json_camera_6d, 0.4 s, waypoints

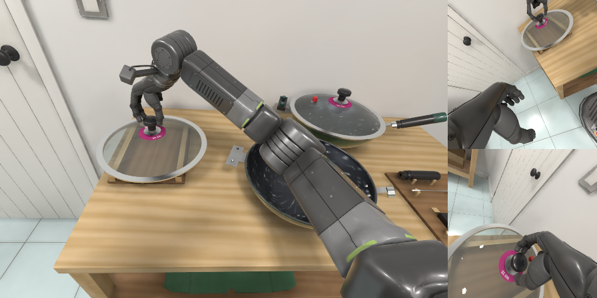R -203 -84 606, -7 77 64, -78 -43 44, 41, tips 8 18 124, 33 70 126, 13 77 126, -10 42 62, -22 41 56. L -404 111 230, -2 91 42, 18 41 -89, 67, tips 15 -6 124, 21 -88 126, 4 -87 125, -12 -88 122, -27 -87 110. Base. Head -30 33. Camera 460, 7 -77 -64
{"right": {"position": [-0.203, -0.084, 0.606], "rotation": [-0.616, 0.470, -0.632, -0.785, -0.433, 0.444], "gripper": 0.041, "thumb": [0.008, 0.018, 0.124], "index": [0.033, 0.070, 0.126], "middle": [0.013, 0.077, 0.126], "ring": [-0.010, 0.042, 0.062], "little": [-0.022, 0.041, 0.056]}, "left": {"position": [-0.404, 0.111, 0.230], "rotation": [0.983, -0.060, 0.171, 0.181, 0.415, -0.892], "gripper": 0.067, "thumb": [0.015, -0.006, 0.124], "index": [0.021, -0.088, 0.126], "middle": [0.004, -0.087, 0.125], "ring": [-0.012, -0.088, 0.122], "little": [-0.027, -0.087, 0.110]}, "base": [0.000, 0.000, 0.000], "head": [-0.524, 0.577]}

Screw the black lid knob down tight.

{"right": {"position": [-0.203, -0.084, 0.606], "rotation": [-0.617, 0.470, -0.632, -0.785, -0.433, 0.444], "gripper": 0.018, "thumb": [0.012, 0.032, 0.123], "index": [0.029, 0.061, 0.124], "middle": [0.013, 0.068, 0.124], "ring": [-0.010, 0.042, 0.062], "little": [-0.021, 0.041, 0.055]}, "left": {"position": [-0.404, 0.111, 0.230], "rotation": [0.983, -0.060, 0.171, 0.181, 0.414, -0.892], "gripper": 0.067, "thumb": [0.015, -0.006, 0.124], "index": [0.021, -0.088, 0.125], "middle": [0.004, -0.088, 0.125], "ring": [-0.012, -0.087, 0.122], "little": [-0.028, -0.090, 0.108]}, "base": [0.000, 0.000, 0.000], "head": [-0.523, 0.578]}
